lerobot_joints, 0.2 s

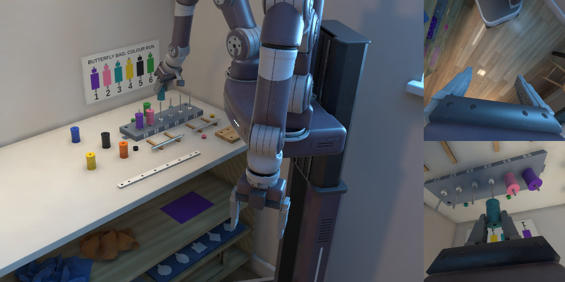R joints 59 31 41 97 -1 -19 0, 291 -568 972, 27 -43 -86, 85 53 0, 32. L joints 60 11 31 127 0 11 -1, 182 403 1038, 0 -1 -100, -87 50 0, 94. Torso joints 848. Base. Camera 471 1184 1704, -19 -85 -48, -98 20 4
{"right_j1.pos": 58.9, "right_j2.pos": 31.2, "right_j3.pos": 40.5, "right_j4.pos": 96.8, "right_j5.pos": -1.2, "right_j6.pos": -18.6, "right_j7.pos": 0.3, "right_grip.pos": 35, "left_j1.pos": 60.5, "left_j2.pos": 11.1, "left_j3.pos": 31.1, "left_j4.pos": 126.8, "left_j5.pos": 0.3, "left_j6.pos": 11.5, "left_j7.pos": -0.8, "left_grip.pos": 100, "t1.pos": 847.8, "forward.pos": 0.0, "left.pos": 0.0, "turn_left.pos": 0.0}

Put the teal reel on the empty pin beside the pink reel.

{"right_j1.pos": 58.7, "right_j2.pos": 32.0, "right_j3.pos": 40.7, "right_j4.pos": 96.2, "right_j5.pos": -0.9, "right_j6.pos": -19.0, "right_j7.pos": 0.2, "right_grip.pos": 25, "left_j1.pos": 60.5, "left_j2.pos": 11.1, "left_j3.pos": 31.1, "left_j4.pos": 126.8, "left_j5.pos": 0.3, "left_j6.pos": 11.5, "left_j7.pos": -0.8, "left_grip.pos": 100, "t1.pos": 847.8, "forward.pos": 0.0, "left.pos": 0.0, "turn_left.pos": 0.0}
